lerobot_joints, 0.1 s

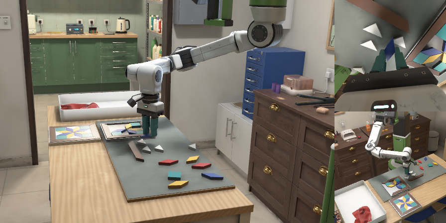R joints -8 68 -92 95 -112 90 8, 560 397 66, 0 0 -100, 100 10 0, 27. Torso joints 488. Base. Camera -450 1380 565, 66 -70 -28, -72 -69 2
{"j1.pos": -8.0, "j2.pos": 68.2, "j3.pos": -92.0, "j4.pos": 95.1, "j5.pos": -111.9, "j6.pos": 90.2, "j7.pos": 7.7, "grip.pos": 29, "t1.pos": 487.7, "forward.pos": 0.0, "left.pos": 0.0, "turn_left.pos": 0.0}

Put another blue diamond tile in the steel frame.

{"j1.pos": -2.6, "j2.pos": 69.1, "j3.pos": -92.0, "j4.pos": 93.0, "j5.pos": -110.9, "j6.pos": 89.3, "j7.pos": -2.1, "grip.pos": 25, "t1.pos": 486.2, "forward.pos": 0.0, "left.pos": 0.0, "turn_left.pos": 0.0}
